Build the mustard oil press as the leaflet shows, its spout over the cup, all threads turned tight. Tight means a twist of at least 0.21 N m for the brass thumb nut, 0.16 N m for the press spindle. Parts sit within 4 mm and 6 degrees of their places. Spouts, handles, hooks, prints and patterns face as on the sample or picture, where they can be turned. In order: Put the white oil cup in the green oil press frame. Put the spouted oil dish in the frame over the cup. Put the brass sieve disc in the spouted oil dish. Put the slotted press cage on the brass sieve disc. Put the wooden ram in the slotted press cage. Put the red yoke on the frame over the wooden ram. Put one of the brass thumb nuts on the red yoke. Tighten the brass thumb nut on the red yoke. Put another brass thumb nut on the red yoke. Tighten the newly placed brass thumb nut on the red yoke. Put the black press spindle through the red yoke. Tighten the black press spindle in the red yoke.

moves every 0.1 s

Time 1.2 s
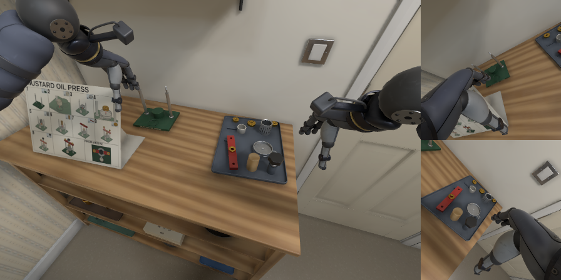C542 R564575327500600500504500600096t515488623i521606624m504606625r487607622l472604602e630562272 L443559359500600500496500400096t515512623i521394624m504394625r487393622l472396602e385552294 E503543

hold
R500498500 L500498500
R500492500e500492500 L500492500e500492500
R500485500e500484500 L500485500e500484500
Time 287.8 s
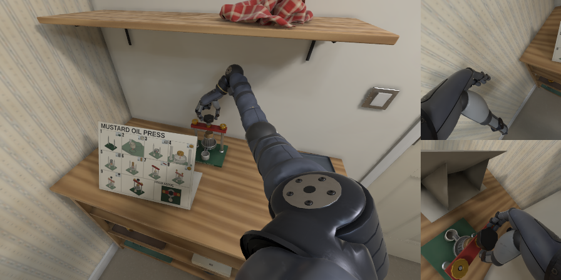C541 R498611420500600500400500498049t515514624i524578625m506579625r490541566l479539560e539584352 L365560269500600500574500432096t515512623i521394624m504394625r487393622l472396602e377553183 E453541

R500499500500501500500t500504500i500495500m500495500
R501499500500503500500t500501500i500499500m500499500
R500500500500506500500t501511499i499495500m500496499r500500499l500500499
R500500500500512500500t502525495i499489498m499489497r500500497l500500497
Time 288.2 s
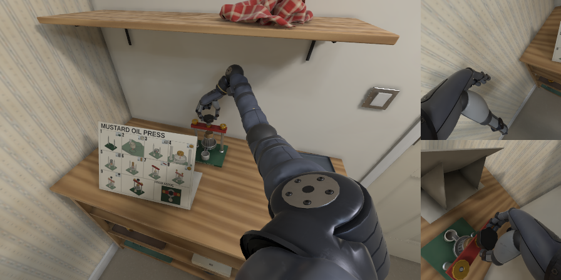C541 R498611421500600500400500504045t515516624i524576626m506576625r490541565l479539559e540585351 L365560269500600500574500432096t515512623i521394624m504394625r487393622l472396602e377553183 E453541

R500500500500521500500t503536489i498482496m499483494
R500500500500535500500t503534490r500500497l501500497e511532483
R500500500500546500500i498482496m500484495r500500497
R500500500500551500500t503529492i498484496m500486496l501501498
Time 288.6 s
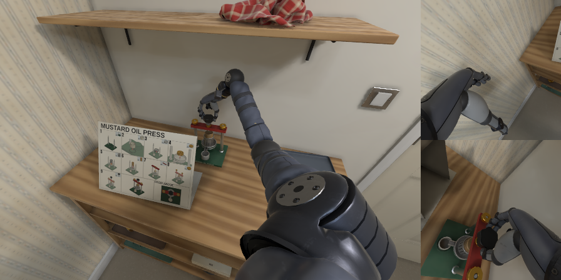C541 R498611420500600500417500555042t515518624i524575625m506575625r490541561l479540556e544596345 L365560269500600500574500432096t515512623i521394624m504394625r487393622l472396602e377553183 E453541

R499500500500553500500t502524494i498487497m500488497r500500497l500500498e497526483
R499500500500553500500t502518496i498490498m500491498l500500498
R499500500500553500500t502514498i499492499m500494499r500501497l500500498
R499500500500552499500t502512498i499494499m500495499l500501498
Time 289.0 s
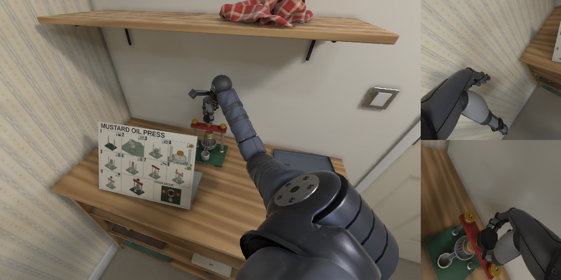C541 R498611420499600500479500598044t514516624i524575625m506575625r490541558l479540553e541605339 L365560269500600500574500432096t515512623i521394624m504394625r487393622l472396602e377553183 E453541

R499500500500552499500t502511499r500501498l500501498
R499501500500553499500t503513498i499493499r500501499
R499501500499553499500t503519497i498491498m500492498l500501499
R499500500499553499500t503522496i498489498m500491498r500501499
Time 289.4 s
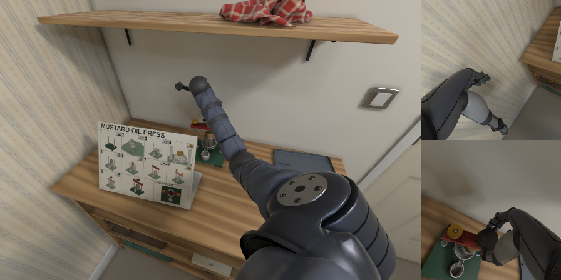C541 R498611421499600500552500585043t514516624i524575625m506575625r490542556l478541551e527604340 L365560269500600500574500432096t515512623i521394624m504394625r487393622l472396602e377553183 E453541

R499500500499553499500t504524495m500490497
R499500500500552499500i499489498
R499500500500549499500
R499500500499531499500t504523496
